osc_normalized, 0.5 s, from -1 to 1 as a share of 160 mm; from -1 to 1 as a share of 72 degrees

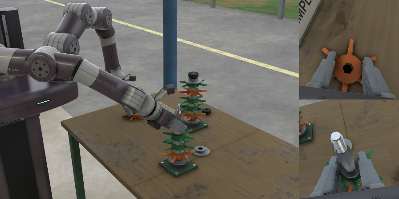R 419 433 163, 5 76 -65, 100 -6 0, 34. L -3 524 27, 67 8 -74, 12 -99 -1, 47. Base. Camera 1242 -243 731, -76 52 -40, 57 82 -2

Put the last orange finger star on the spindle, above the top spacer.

[-0.002, 0.001, -0.029, 0.000, 0.000, 0.000, -0.06, 0.020, -0.006, 0.063, 0.000, 0.000, 0.000, 0.21, 0.000, 0.000, 0.000]
